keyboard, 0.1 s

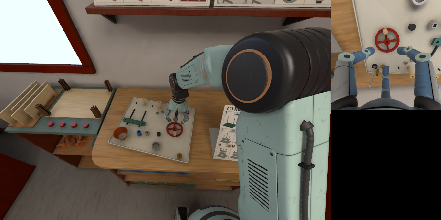R 61 575 414, 0 100 1, -76 0 65, 59, tips 0 -38 147, 32 19 147, -33 19 146. Base. Camera 701, 0 77 63, 100 0 0

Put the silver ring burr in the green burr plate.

> a17 f11 s17
